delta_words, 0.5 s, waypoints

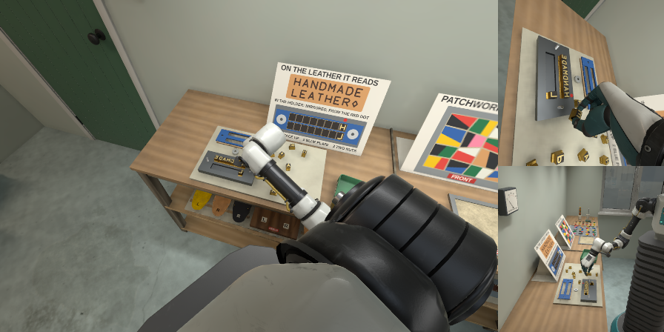R 26 651 483, 21 98 2, -56 11 82, 6, tips 16 31 124, 16 59 126, 7 45 63, -10 43 56, -22 42 51. Base. Head -38 55. Camera 739, 0 82 57, 100 0 0

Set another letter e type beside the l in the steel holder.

R left 32 down 2 near 4 tipnear 1 cw 21 close 6t501516495i502484495m500500500r500500500l500500500 B500500500
